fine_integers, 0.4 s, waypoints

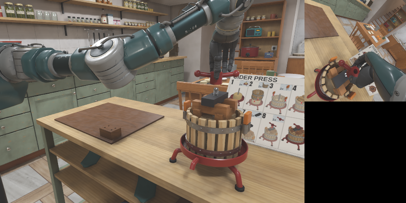R 176 -742 319, 0 -1 -100, 99 11 0, 27, tips 16 24 124, 21 66 125, 4 66 125, -13 59 121, -27 63 109. Base. Camera -463 -725 414, 92 27 -28, 28 -96 -3
17621,-74213,31907,20885,23422,-116,2693,1595,2425,12401,2093,6614,12529,396,6622,12494,-1276,5941,12098,-2746,6286,10948,0,0,0

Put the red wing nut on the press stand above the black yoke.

17769,-74322,30472,20943,23178,-101,1230,1595,4425,11800,2097,5252,12124,390,6110,12314,-1263,5818,12055,-2753,6280,10949,-17,15,-2
